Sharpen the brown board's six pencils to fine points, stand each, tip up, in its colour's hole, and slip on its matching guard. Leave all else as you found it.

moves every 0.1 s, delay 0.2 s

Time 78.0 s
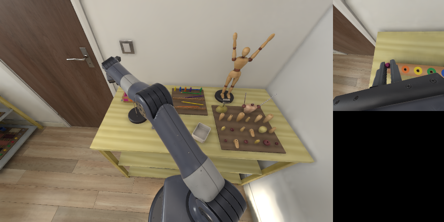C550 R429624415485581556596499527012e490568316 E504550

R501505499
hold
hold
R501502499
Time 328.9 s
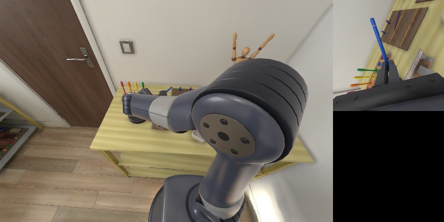C550 R488612367513572568552554433006e525526271 E504550

R491501520490498529500
R492502518491498524500
R493501516492498521500
R494501514492499521500
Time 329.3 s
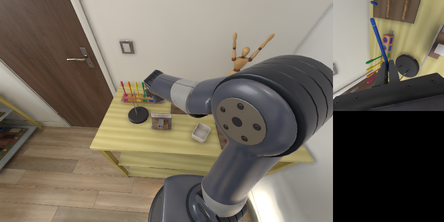C550 R484612375482579558531561427006e529526275 E504550

R493501514491499522500
R492501516489498524500
R491501518488497527500
R489501521486496531500
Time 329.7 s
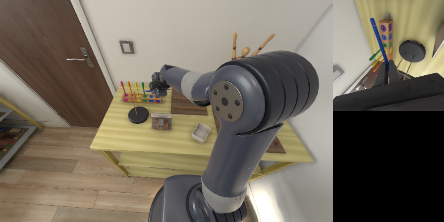C550 R481613382455576547513557419006e530528284 E504550

R488500525484496535500
R489499527482495537500
R490498526481495537500
R491500526481494537500
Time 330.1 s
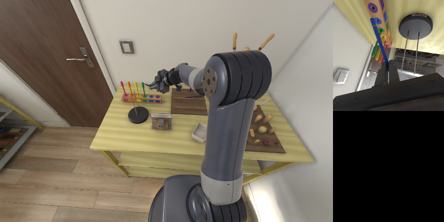C550 R476613394416548525492534406006e533538305 E504550

R492502527482493535500
R493507528484494529500
R494512526487495522500
R496519517492496514500
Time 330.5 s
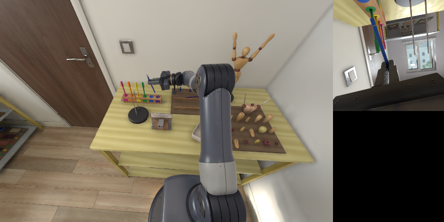C550 R473614405401512510491508401006e535561329 E504550

R498522507
R499517502499500501500
R499509499
R500504499
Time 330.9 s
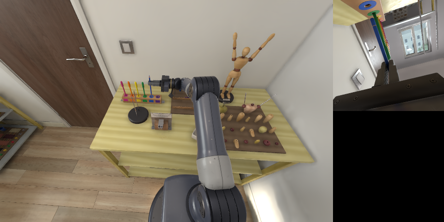C550 R472623410400500506494500400006e534575337 E504550

R500501499
hold
hold
hold
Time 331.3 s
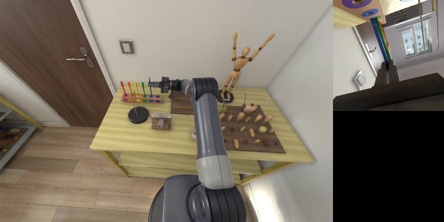C550 R472624410400500506494500400006e534576337 E504550

hold
hold
R501498498
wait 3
R500500499
R500502499501501501500
R500504499
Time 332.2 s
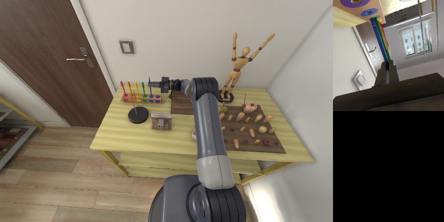C550 R472624410400500506494500400006e534576337 E504550

R500504499
R500504499
R500504499
R501504499
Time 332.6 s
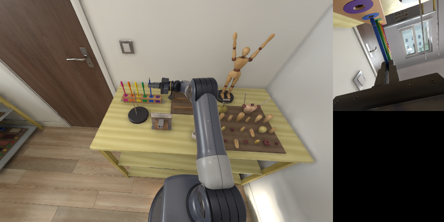C550 R471626410400499507493501400006e534577338 E504550

R501504499
R501503499
hold
hold
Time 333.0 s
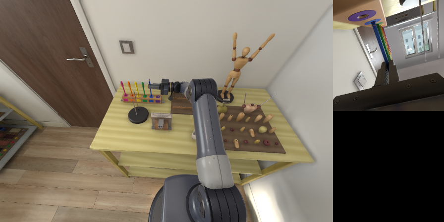C550 R472628410400499507493501400006e534578338 E504550

hold
R500501499
R500504499
R501508499
R501511498
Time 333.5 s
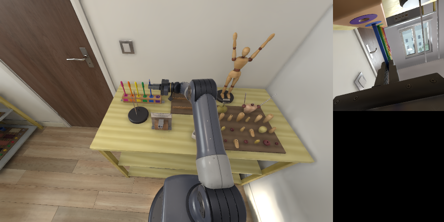C550 R471629410400499507493501400006e534579339 E504550

R501512499
R500512499
R500509499
R501505499
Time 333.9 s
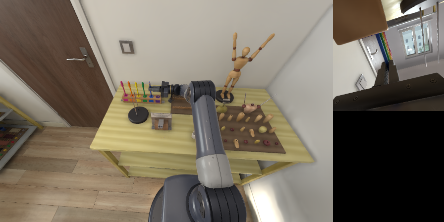C550 R471634410400499507493501400006e534582340 E504550

R501502499
R501500499500500500513
hold
hold
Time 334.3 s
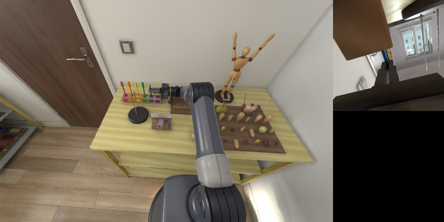C550 R471636410400499507493501400006e534584341 E504550

hold
hold
hold
R504498499
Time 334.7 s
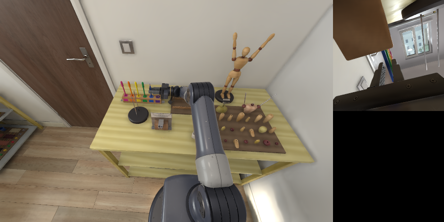C550 R471636410400499507493501400019e534583341 E504550

R509496499
R518491498
R527488498503500499503
R533490502513500491500
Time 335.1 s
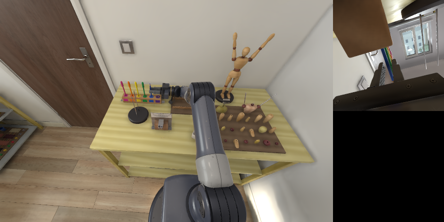C550 R475635410400499507493501400019e536582340 E504550

R535494507525501483500
R533497510535499476500
R530501511540496472500
R530502513542492469500
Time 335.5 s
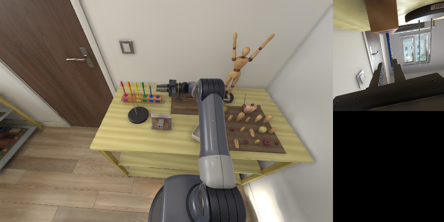C550 R488632412402515509495527404022e543574336 E504550

R529503513540489468500
R530503514538486467500
R530504515536483467500
R531505515534480465500
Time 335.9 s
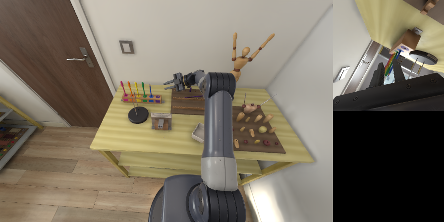C550 R501634417416551517531572438022e545565332 E504550

R531505516532477464500
R530505516528475464500
R530506516525474463500
R530509517521472462500
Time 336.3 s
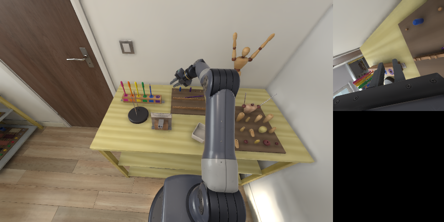C550 R515636425443578527579560492022e543562329 E504550

R528512517517474465500
R520520516511481475500
R511524511505490486500
R505521507502496494500
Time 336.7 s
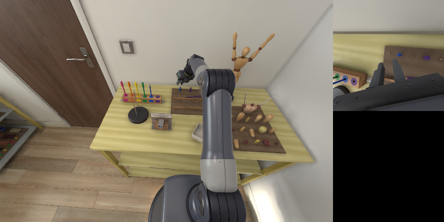C550 R527641432477590536592508539022e540564331 E504550

R501511502
hold
hold
hold
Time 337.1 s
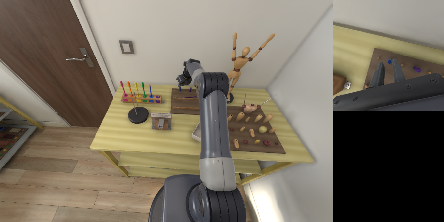C550 R529648435482591537589500545022e539568333 E504550

R500502500
R500505500500501500500
R499509501
R499511501
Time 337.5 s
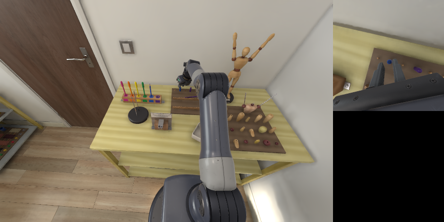C550 R529650435482591537590500544022e539569334 E504550

R499513502
R499512502
R499510502
R499505501
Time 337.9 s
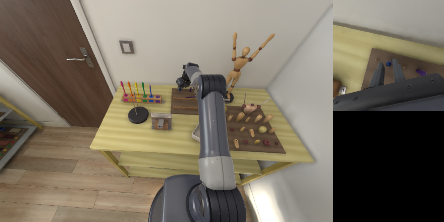C550 R528655437482591537590500544022e539572336 E504550

R500502500
R500500499
hold
R501499499501500500487
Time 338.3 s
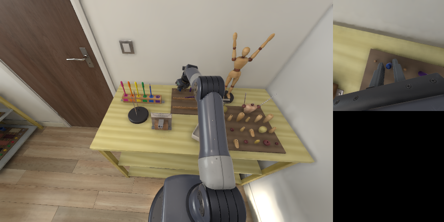C550 R528657437482591537590500544022e538573336 E504550

R501499499
hold
hold
hold
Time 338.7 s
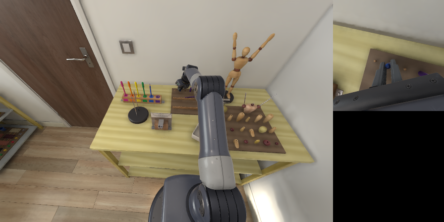C550 R528657437482591538590499544012e539573336 E504550

hold
R500495499500500500497
R500490499500500500497
R500482499500500500497
R500475498
R495466496500499500500
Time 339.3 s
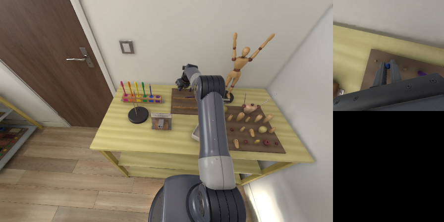C550 R528655437482591538590499544012e538571335 E504550

R487461493499496500500
R476459487499491500500
R467461482499486499500
R460462479499482499500
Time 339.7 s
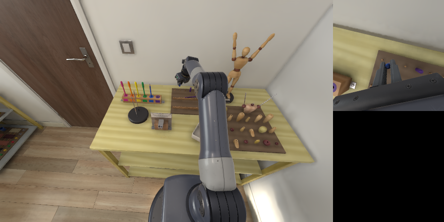C550 R524640435481591536588499548012e536564331 E504550

R458465478499481500500
R456466476499481500500
R455468476499481500500
R454469475500480501500
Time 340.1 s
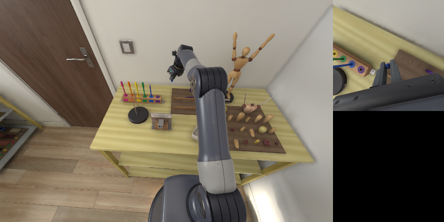C550 R506624426473592529573499569012e530557326 E504550

R453471475501481502500
R453476475501484502500
R456484477500487501500
R469500483500491501500
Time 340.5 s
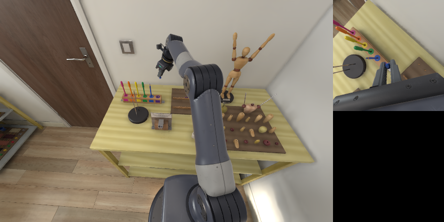C550 R486611416465591521550500586012e523554321 E504550

R485515490
R495516496
R499509498
R501503499
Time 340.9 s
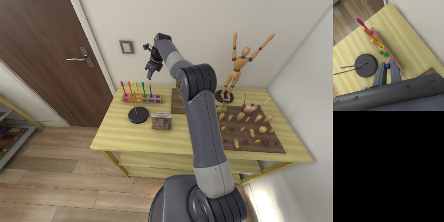C550 R474613411462591517541500591012e520553320 E504550

R501500499
hold
hold
hold
R502501498
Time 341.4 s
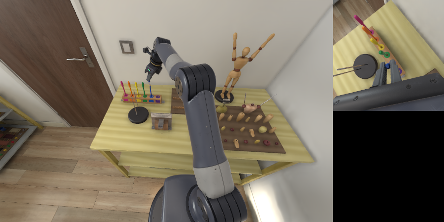C550 R474615411462591517541500591012e520554320 E504550

R503503497501499501500
R502504497
R501504498500500500500
R501504499
R501504499
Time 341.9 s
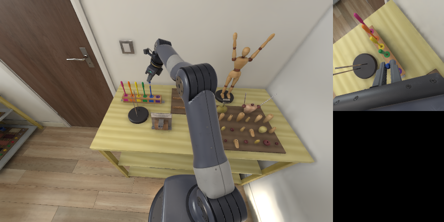C550 R474617410461591517540500592012e520553320 E504550

R501505499
R501505499
R501504499
R501504499
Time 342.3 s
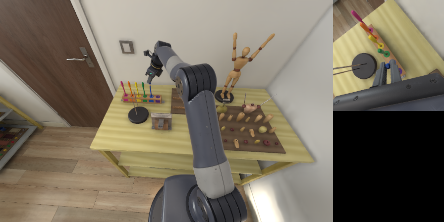C550 R474619410462591517540500591012e520554320 E504550

R501506499
R501507499
R501507498
R501508498
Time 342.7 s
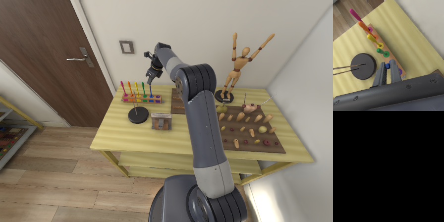C550 R474621410462591517540500591012e520554320 E504550

R501507499
R501507499
R501507499
R501508499
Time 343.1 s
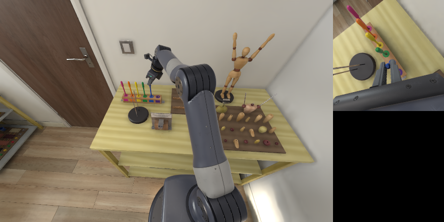C550 R474624410462591517540500591012e520554321 E504550

R501508499
R501507499
hold
hold
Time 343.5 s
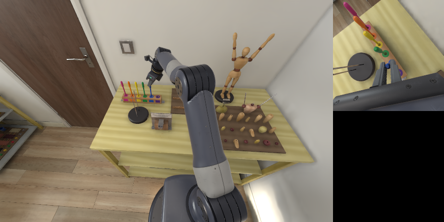C550 R474626410461591517540500591012e520555321 E504550

R501502498
R501500498500500500510
hold
hold
hold
